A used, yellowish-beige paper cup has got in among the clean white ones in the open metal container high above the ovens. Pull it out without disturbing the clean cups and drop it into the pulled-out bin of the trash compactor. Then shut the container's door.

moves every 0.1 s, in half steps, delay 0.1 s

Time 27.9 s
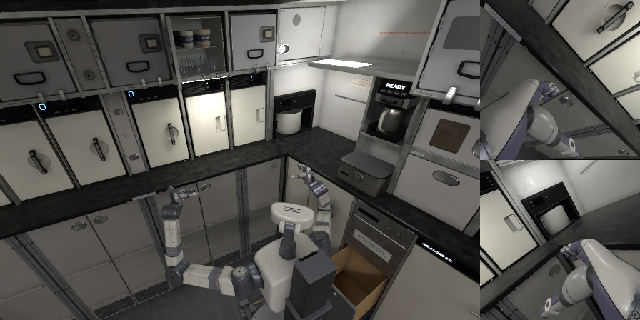C532 R577701535428529563559478578096t515488623i521606624m504606625r487607622l472604602e626765514 L421701492563523574578474443096t515512623i521394624m504394625r487393622l472396602e411762412

hold
R500498500 L500498500
R500494500e500494500 L500494500e500494500
R500486500e500486500 L500486500e500486500
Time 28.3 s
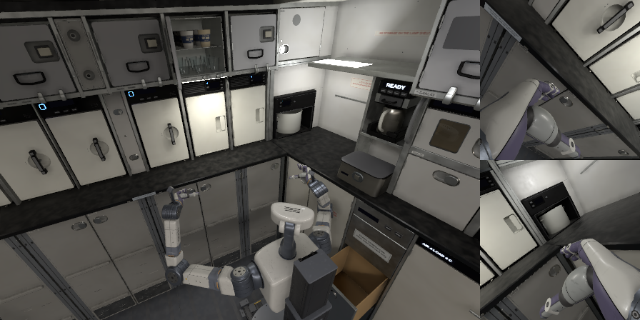C532 R577701535428529563559478578096t515488623i521606624m504606625r487607622l472604602e626765514 L421701492563523574578474443096t515512623i521394624m504394625r487393622l472396602e411762412

R500478500e500480500 L500478500e500478500
R500472500e500472500 L500472500e500472500
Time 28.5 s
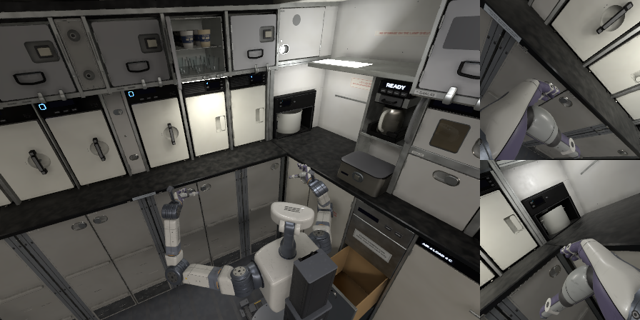C532 R577700535428529563559478578096t515488623i521606624m504606625r487607622l472604602e626764514 L421700492563523574578474443096t515512623i521394624m504394625r487393622l472396602e411760412

R500466500e500466500 L500466500e500466500
R500460500e500460500 L500460500e500460500
